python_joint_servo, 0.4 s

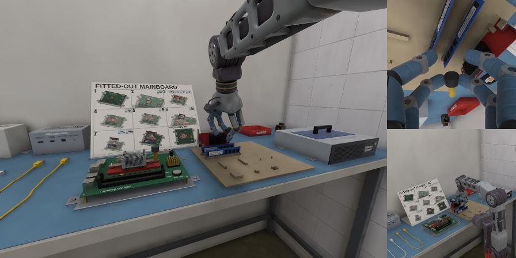R joints 8 -4 96 -11 68 -31, 750 -109 92, 32 -22 -92, 87 45 19, 34, tips 19 -25 147, 18 25 146, -18 16 146, -18 -16 146. Torso joints 39. Base. Head -19 12. Camera 305 160 214, 92 -32 -22, -32 -95 0
arm.servo_j([0.139, -0.070, 1.669, -0.191, 1.189, -0.539])
arm.gripper.move(0.034)
arm.move_thumb(0.019, -0.025, 0.147)
arm.move_index(0.018, 0.025, 0.146)
arm.move_middle(-0.018, 0.016, 0.146)
arm.move_ring(-0.018, -0.016, 0.146)
torso.move(0.039)
base.move(0.000, 0.000, 0.000)
head.move(-0.329, 0.217)

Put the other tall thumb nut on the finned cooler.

arm.servo_j([-0.051, -0.207, 1.838, -0.340, 0.996, -0.873])
arm.move_middle(-0.018, -0.002, 0.138)
arm.move_ring(-0.018, 0.001, 0.139)
head.move(-0.329, 0.218)
